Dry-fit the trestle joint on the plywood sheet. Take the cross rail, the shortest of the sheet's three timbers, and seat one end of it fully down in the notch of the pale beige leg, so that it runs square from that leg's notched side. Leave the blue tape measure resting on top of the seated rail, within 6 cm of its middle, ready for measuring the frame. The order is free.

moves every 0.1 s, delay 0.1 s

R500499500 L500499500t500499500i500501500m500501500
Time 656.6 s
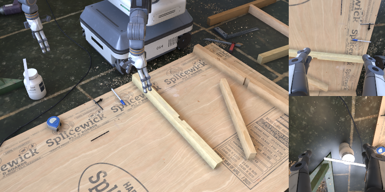C545 R366719563500600500559500419126t500425646i512574647m488574647e381657584 L492717490500600500441500581126t500575645i512426647m488426647e493655515

L505500500t500491500i500509500m500509500
L513501501500498500500t500488500i500512500m500512500
L526504501499496501500t500489500i500511500m500511500
L537507500499494501500t500492500i500511500m500511500
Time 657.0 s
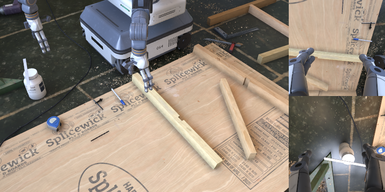C545 R366719563500600500559500419126t500425646i512574647m488574647e380657584 L495718491500600500440500580112t500565646i512436647m488436647e495655515

L547510500499492501500t500494500i500511500m500511500
L553511501499490501500t500494500i500511500m500511500
L557511501499488501500t500494500i500511500m500511500
L558511501498487501500t500493500i500511500m500511500
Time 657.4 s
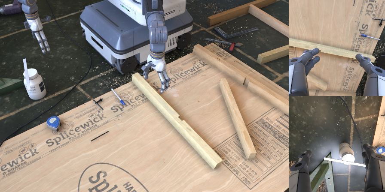C545 R366719563500600500559500419126t500425646i512574647m488574647e380657584 L514722491498600499431499572091t500557646i512449647m488449647e510658516

L557511500498486501500t500492500i500511500m500511500
L557511500498485500500t500492500i500504500m500504500
L557512500498485500500t500491500i500505500m500505500
L557512501498484501500t500491500i500504500m500504500
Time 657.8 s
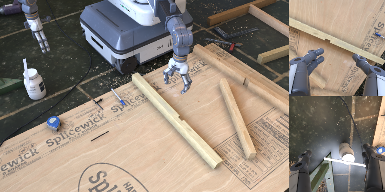C545 R366719563500600500559500419126t500425646i512574647m488574647e380657584 L537727491497600496418499557071t500548646i512459647m488459647e529662516

L557511501498484501500t500496500i500500499m500500499
L557511501497484500500t500493499i500509499m500509499
L557511501497484500500t500497500i500501500m500501500
L557511501497484500500t500491499i500507500m500507500
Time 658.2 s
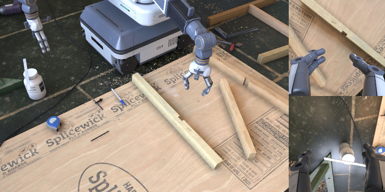C545 R366719563500600500559500419126t500425646i512574647m488574647e380657584 L563733491496600491406499535056t500539646i512465646m488465646e553668518

L557511500498484500500t500499500i500498500m500498500
L557512501498484500500t500501500
L556515501498485500500
L555517501497486499500i500498500m500498500
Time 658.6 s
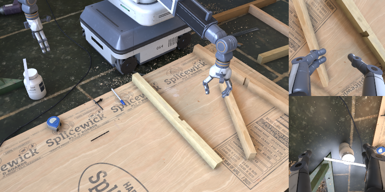C545 R366719563500600500559500419126t500425646i512574647m488574647e380657584 L583738491497599489401499516056t500537646i512464646m488464646e568672518

L553521500497488499500
L550526501498489499500
L542532501499490500500
L533536500499491499500
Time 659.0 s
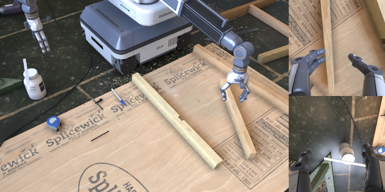C545 R366719563500600500559500419126t500425646i512574647m488574647e380657584 L606750491500599485400499497058t500538646i512463646m488463646e590683518

L521534500499494499500
L511526500
L503515500
hold
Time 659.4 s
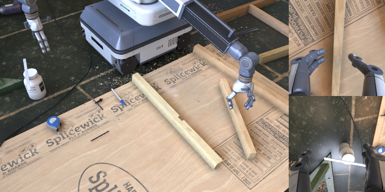C545 R366719563500600500559500419126t500425646i512574647m488574647e380657584 L612761491501599485400500492058t500538646i512463646m488463646e594692517

hold
L500498500
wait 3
L500497500
hold
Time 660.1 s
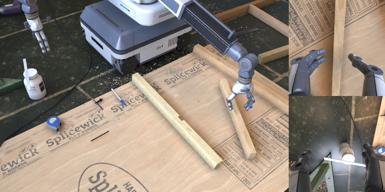C545 R366719563500600500559500419126t500425646i512574647m488574647e380657584 L612762491501599485400500492058t500538646i512463646m488463646e594694517

L500497500
hold
hold
L499499500t500499500i500501500m500501500
L499506501t500495500i500505500m500505500
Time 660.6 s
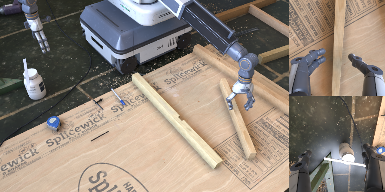C545 R366719563500600500559500419126t500425646i512574647m488574647e380657584 L612761491501599485400500492058t500538646i512463646m488463646e594693517

L498514502
L498522502t500495500i500505500m500505500
L498526501t500495500i500505500m500505500
L499525501t500495500i500505500m500505500
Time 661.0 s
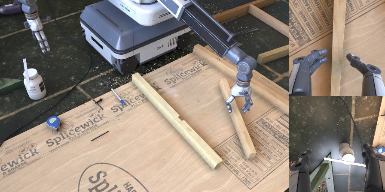C545 R366719563500600500559500419126t500425646i512574647m488574647e380657584 L611768492501599485400500492047t500533646i512468646m488468646e594698518

L500520501t500495500i500505500m500505500
L500510500t500494500i500505500m500505500
L500503500t500494500i500505500m500505500
Lt500494500i500505500m500505500
